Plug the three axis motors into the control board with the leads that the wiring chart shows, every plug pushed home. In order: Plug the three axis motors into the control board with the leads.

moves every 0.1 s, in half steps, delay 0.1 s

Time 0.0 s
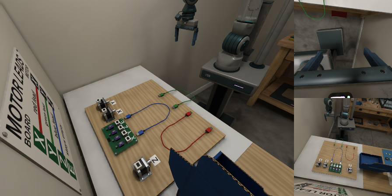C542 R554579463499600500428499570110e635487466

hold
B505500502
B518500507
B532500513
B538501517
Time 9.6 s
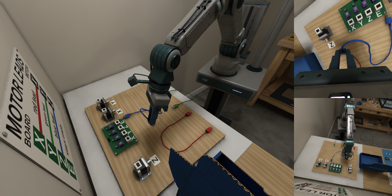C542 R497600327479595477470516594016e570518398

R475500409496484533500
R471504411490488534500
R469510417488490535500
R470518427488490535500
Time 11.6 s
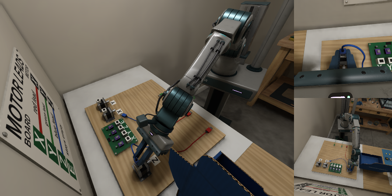C542 R484611296445575463443499582016e573537379

R499522502
R499532502
R499536502
R499538502
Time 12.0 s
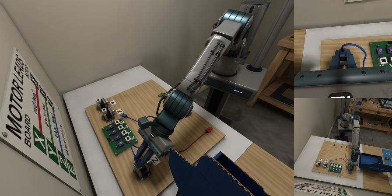C542 R485613296444574462443500582016e573538378

R499528502504500498500
R499512502
R499498502
R499496502
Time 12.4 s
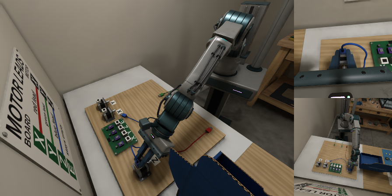C542 R485615296444573462443499582016e573538377

hold
hold
R499496502500500500511
hold
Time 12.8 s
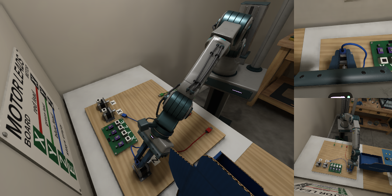C542 R485615296445575462443499582016e573538378

R499496502
hold
hold
hold
R521468520
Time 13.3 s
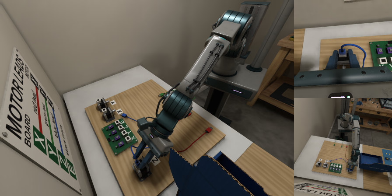C542 R485614297445575462443499582027e573538378

R539440539501498498500
R544434554507488493500
R535458557512478484500
R522474556516470482500
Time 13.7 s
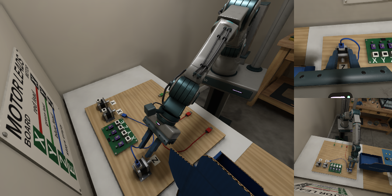C542 R491605303448576462440499580027e576526385

R518478554516468482500
R516484550519466481500
R510488549521466482500e453498553
R504492550521466485500
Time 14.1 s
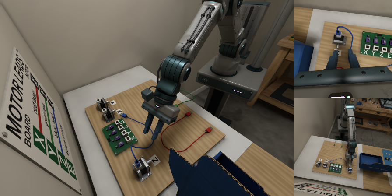C542 R495600314466586462424498565027e568519399

R503494552521468485500
R500496549521468485500
R496500547522468488500
R495502546522468490500
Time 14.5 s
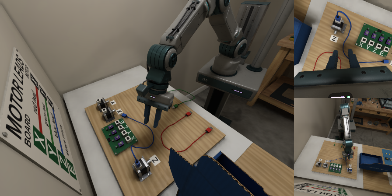C542 R496598325483594470411499545027e561521406

R494502543524468492500
R492504542526468493500
R489506540525468494507
R487506539524468496500
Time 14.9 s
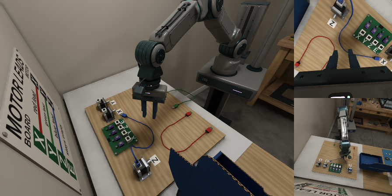C542 R495599334495599484403499523027e557525406

R486504538524468499500
R483506534524470499500
R482508533526470500500
R480510532525468501500
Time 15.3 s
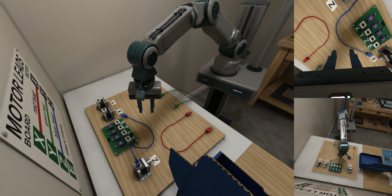C542 R492600342499600501400499500034e554531403

R478510531526468504500
R478510528525468506500
R476512527525468506500
R474512526524468508500
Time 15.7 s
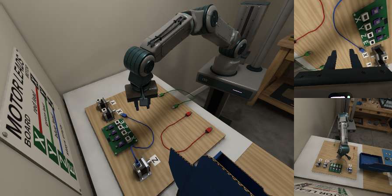C542 R488602349495598519403499477034e553536399

R473512524522468509500
R472514522521468511500
R470514521523470512500
R468514520522470514500
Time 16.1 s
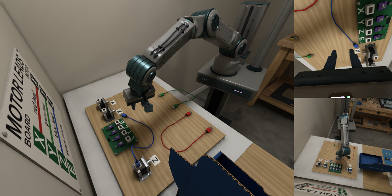C542 R482605354483593532411499455034e553538396

R469516516519468514500
R468516518518468516500
R468516518518468516500
R467520515517468518500
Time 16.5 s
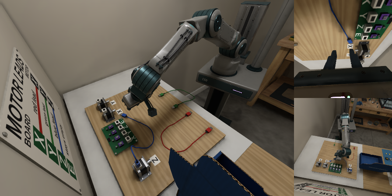C542 R476608358466585540423499436034e555538395

R467520512516468520500
R468522510516468520500
R468524510513468520500
R469536511512472519500
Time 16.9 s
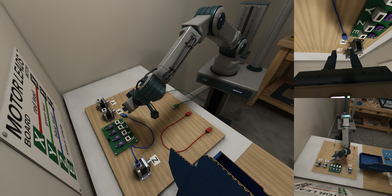C542 R469612361446574540440500420034e557535394

R475542510509476515500
R485532505505486510500
hold
hold
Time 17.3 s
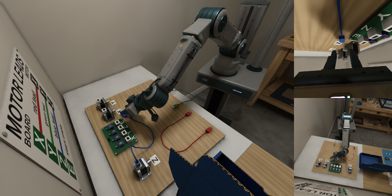C542 R463620362432565535454500411034e558536392

hold
R502526501501502498490
R502548504e484530492
R501552503500502500500
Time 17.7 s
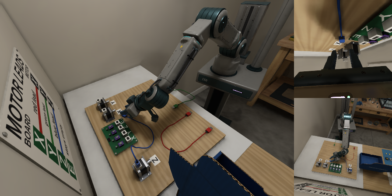C542 R463621363432564535454500411029e558537392

R501536503
R500518504
R496508507
R492500509
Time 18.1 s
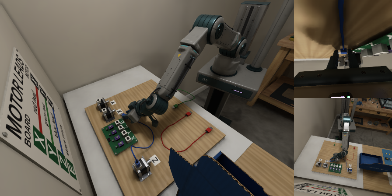C542 R463630363432564536453500412024e556542391

R494498510
hold
hold
hold
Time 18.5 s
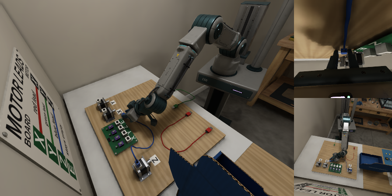C542 R462630365432564536453500412024e556541391

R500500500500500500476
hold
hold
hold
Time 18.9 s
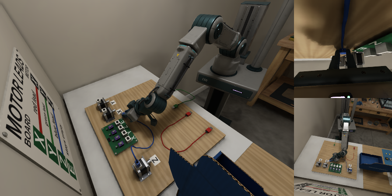C542 R462630365432564536453500412016e556541391

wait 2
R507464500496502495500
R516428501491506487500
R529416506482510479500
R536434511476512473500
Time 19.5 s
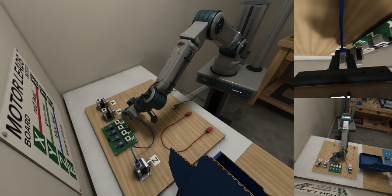C542 R464622365435568535451499413017e557536394

R539444513475514472500
R539444510473514471500
R539440506473514471500
R536438503472516473500
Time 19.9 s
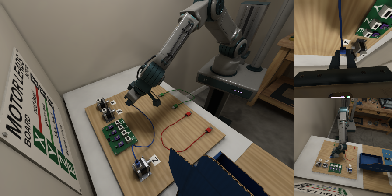C542 R473608367454586525442493419016e558522409

R533436497470516476500
R529434492469518478500
R522432483468518483500
R513432472467520484500
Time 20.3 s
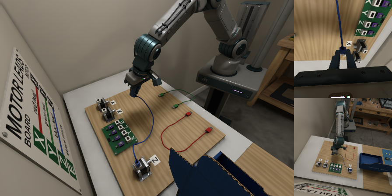C542 R479596366469594511433487427016e559517417

R501436456466520490500
R491448447467526496500
R490470463470556495500
R496490483472588492500
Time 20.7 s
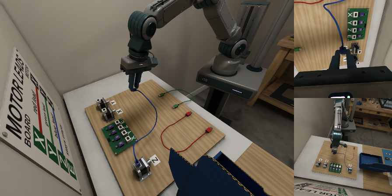C542 R480583359476597493421476443016e559515420

R498500499473606490500
R500500500474608489500
R500500500472608487500
R497502498472604487500
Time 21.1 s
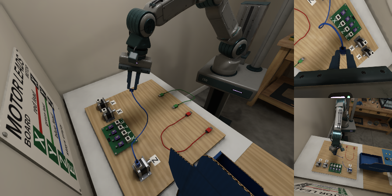C542 R479582356476596490403477512016e561515417

R487522480473572495500e495508492
R474544462473538502500
R465562462471520508500
R464566468469516511500
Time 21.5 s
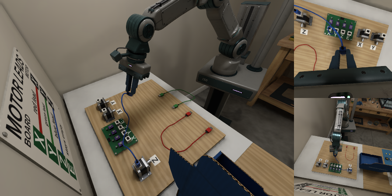C542 R475588352472594481424490565016e560517415

R463566472469516516500
R462566474471516520500
R464564475473514521500
R466560479473514521500
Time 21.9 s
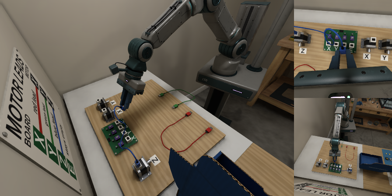C542 R468600346461586468432497574016e557520415

R472562485478512517500
R479558489484508514500
R490538494492504509500
hold
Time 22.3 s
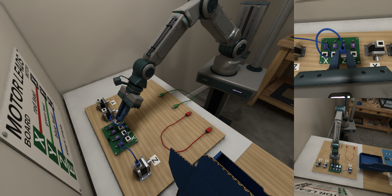C542 R462612343448575459439501579016e554525412

hold
hold
hold
R500498500492502509500
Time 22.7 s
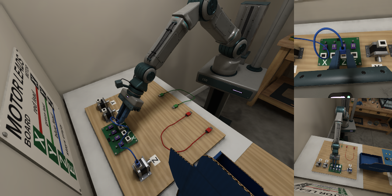C542 R462614342446574458439501580016e554526411

R502496501486502519500
R505498503483502523500
R503496502483502523500
R503496502483504523500
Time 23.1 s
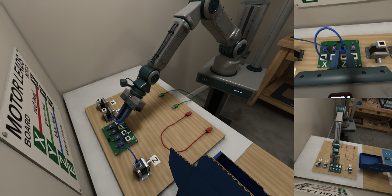C542 R462614342439564454440501580016e555524411

R503496502485504521500
R503496502489502514500
hold
hold
